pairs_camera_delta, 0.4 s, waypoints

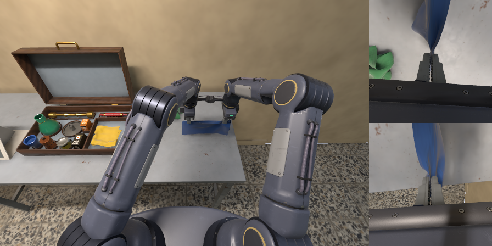R 207 -11 855, 0 61 79, 1 -79 61, 2. L 23 -13 859, -1 62 79, -1 79 -62, 3. Base. Head 0 52. Camera 799, 0 -62 -79

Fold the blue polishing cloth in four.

R: position x=+0 y=+36 z=-3 rotation rx=-0.4 ry=+0.2 rz=-0.1 grip=+1 | L: position x=+0 y=+36 z=-3 rotation rx=+0.0 ry=+0.1 rz=-0.6 grip=+2 | base forward=+0 left=+0 turn_left=+0.0 | head pan=+0.0 tilt=+0.3
